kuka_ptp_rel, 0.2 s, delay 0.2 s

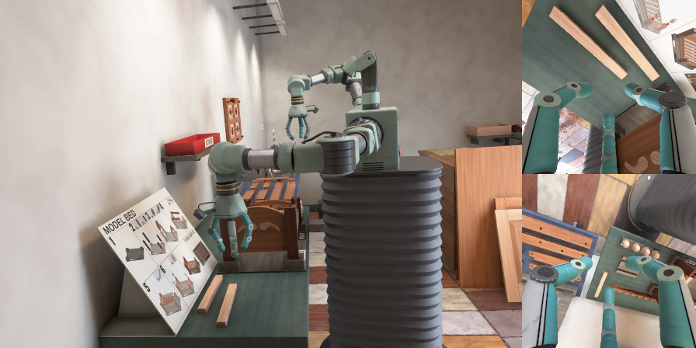R joints -15 132 28 117 -78 94 101, 363 -321 341, 0 0 -100, 0 100 0, 52, tips 0 -34 147, 29 17 147, -30 17 147. L joints 83 87 -82 89 -125 110 -39, 368 599 137, 0 -2 -100, 100 -9 0, 51, tips 0 33 147, 29 -17 146, -29 -17 147. Torso joints 349. Base. Camera -28 1540 506, 30 -94 -17, -95 -29 -8

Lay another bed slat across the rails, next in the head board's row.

R: GRIP(52.4)
L: PTP_REL {A1 -3.69, A2 -1.40, A3 -0.99, A4 -4.72, A5 3.39, A6 -6.16, A7 4.11}
L: GRIP(51.3)
